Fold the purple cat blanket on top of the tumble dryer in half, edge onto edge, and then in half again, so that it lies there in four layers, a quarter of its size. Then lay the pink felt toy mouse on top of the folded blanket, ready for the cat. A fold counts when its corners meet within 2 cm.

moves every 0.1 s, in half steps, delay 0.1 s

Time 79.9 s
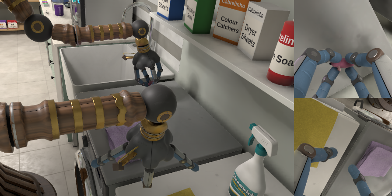C531 R509641392498596527497473596040t500470679i644500660m500529679r356500660e411565340 L514652543524597507455505589025t500520677i520502675m500475677r478499676e395583512

L477484400497500506500e492494457
L479484399497500506500i490494495m501517491r514502493e496492454
L479484399497500506500e494492458
L478490402t500492495i492494496m501515492r512502494
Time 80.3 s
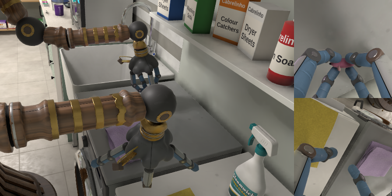C531 R509641392498596527497473596040t500470679i644500660m500529679r356500660e411565340 L510649520520598505454505589025t500520677i519502675m499475677r478499676e391583503

L478496402t500491495i491494495m501516491r513502493
L478500402498500502500t500492496i493494497m502514493r511502495
L477500400t500491495i491494496m502516492r513502493
L479502399t500492495i493494496m502515492r512502493
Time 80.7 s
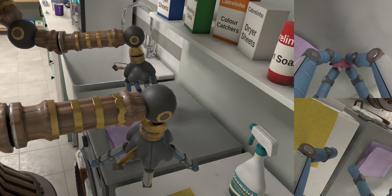C531 R509641392498596527497473596040t500470679i644500660m500529679r356500660e411565340 L505649498519598505454504589025t500520677i519501675m499475677r478500676e387584496

L477504400t500493496i495494497m502513493r510502495e491488461
L478502402i493494496m502515492r511502494e492486458
L477502400t500494497i496494498m502512494r508503496
L478504402i496493499
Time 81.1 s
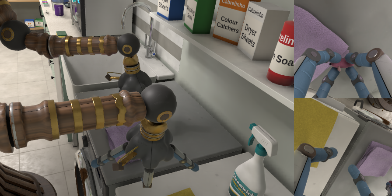C531 R509641392498596527497473596040t500470679i644500660m500529679r356500660e411565340 L501650476519598505454504589026t500520677i520501675m499475677r478500676e384582488

L478508408i496493498m502513493r510503495
L481512417i496493498m502512494r509502496
L485526437
L489538463m503512494
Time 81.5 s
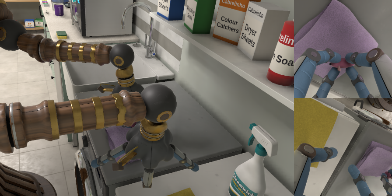C531 R509641392498596527497473596040t500470679i644500660m500529679r356500660e411565340 L498653458519598505454504589026t500521677i520501675m499475677r478500676e383580482

L493540485t499492496i494493498m503514493r511502495
L496530496t499491494i492493496m503516491r513502493
L498516500t499489494i490493495m503518490r515502492
L496504502t499491495i493492496m503516491r512503493
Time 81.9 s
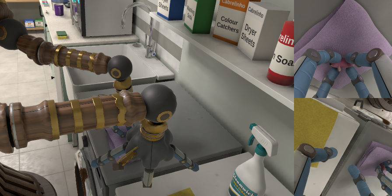C531 R509641392498596527497473596040t500470679i644500660m500529679r356500660e411565340 L497661456518598505454504589025t500520676i519501675m499475677r478500676e384580483

Lt499494497i497492499m503513494r509503496
Lt499495497
Lt499495498i498496499m503510495r507502497
Lt500498499i499498499m501504498r503501499
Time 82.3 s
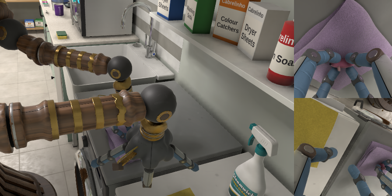C531 R509641392498596527497473596040t500470679i644500660m500529679r356500660e411565340 L497661456519598505454505589026t500520677i520501676m499475677r478500676e384580483

L498496502t500500499i500500499m500500499r500500499
Lt500501500i501499500m500499500r499500500
L496494500t500501499i502499500m500499499r499500499
L496494500t500502499i503499500m500499499r498501499
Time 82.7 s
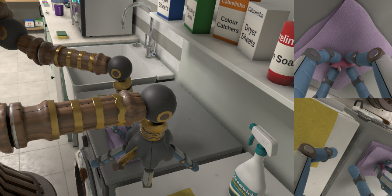C531 R509641392498596527497473596040t500470679i644500660m500529679r356500660e411565340 L497660456519598504454505589031t500522677i521502675m498472678r475499677e384580483

L496494500t500506500i507499501m501496500r495501500
Lt500516501i516498502m501488500r486501501
L496494500t500522502i521498503m501482501r479501502
L492478501t500521501i522499502m501480501r479500502e499494490
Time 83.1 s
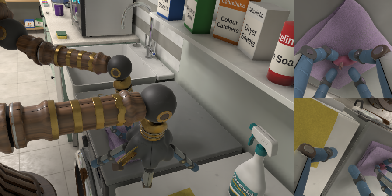C531 R509641392498596527497473596040t500470679i644500660m500529679r356500660e411565340 L497659456519598504454505589057t500538678i535500677m499461677r463500677e383580483

L488458501t500518501i520500502m501480502r480500502e493496487
L480440502t500515501i517500501m501483501r484500501
L471432509i512500500m500490500r490500500
L456432524m500497500r495500500
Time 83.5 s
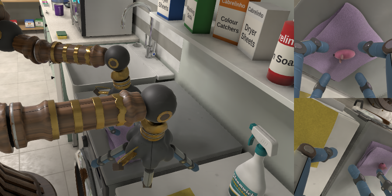C531 R509641392498596527497473596040t500470679i644500660m500529679r356500660e411565340 L493648456519598504454505589098t500558679i557500679m500440679r442500679e378582481

L441436539
L430444550i501500500
L426450554
L428456554e458532524
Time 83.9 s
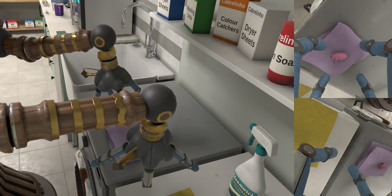C531 R509641392498596527497473596040t500470679i644500660m500529679r356500660e411565340 L478634467520598504455506589099t500560679i560500679m500440679r441500679e367592487

L434462550e464526521
L443466543e472520520
L453472536
L472484520
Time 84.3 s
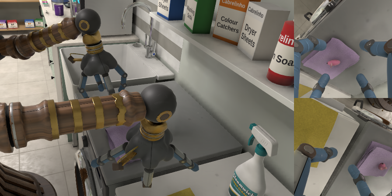C531 R509641392498596527497473596040t500470679i644500660m500529679r356500660e411565340 L467628475520598504454506589099t500560679i560500679m500441679r441500679e358597493

L489496509
hold
hold
hold
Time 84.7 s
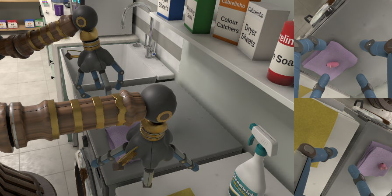C531 R509641392498596527497473596040t500470679i644500660m500529679r356500660e411565340 L466627476519598504454505589099t500560679i560500679m500441679r441500679e358598493

hold
hold
hold
hold
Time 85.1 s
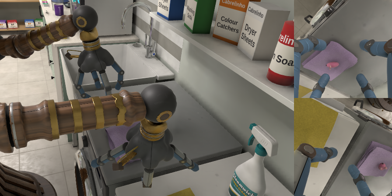C531 R509641392498596527497473596040t500470679i644500660m500529679r356500660e411565340 L466627476519598504454505589099t500560679i560500679m500441679r441500679e358598493

hold
hold
hold
hold
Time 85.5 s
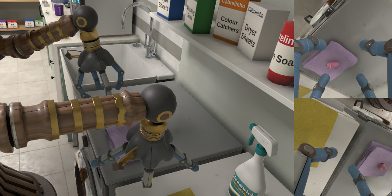C531 R509641392498596527497473596040t500470679i644500660m500529679r356500660e411565340 L466627476519598505454505589099t500560679i560500679m500441679r441500679e358598493

done
